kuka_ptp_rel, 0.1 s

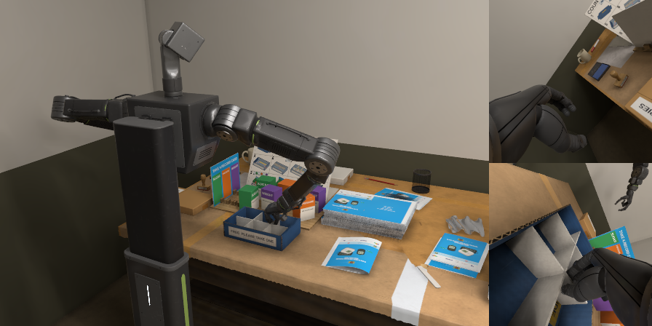R joints 41 72 -98 110 125 -7 -112, 327 -225 849, 34 8 -94, 2 100 9, 0, tips 12 35 104, 19 45 105, 5 46 105, -8 36 47, -18 35 42. L joints 84 107 -110 124 35 -29 41, 394 457 1042, 19 16 -97, -98 9 -18, 40, tips 13 -13 104, 20 -65 106, 5 -66 105, -9 -34 55, -18 -33 50. Torso joints 858. Base. Camera -1116 -993 1672, 80 50 -33, 52 -86 -3

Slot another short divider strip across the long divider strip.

R: SET_thumb({thumb_x -1.4, thumb_y -10.7, thumb_z 3.5})
R: SET_index({index_x 1.3, index_y 7.6, index_z 2.7})
R: SET_middle({middle_x -0.3, middle_y 5.4, middle_z 2.2})
L: GRIP(39.7)
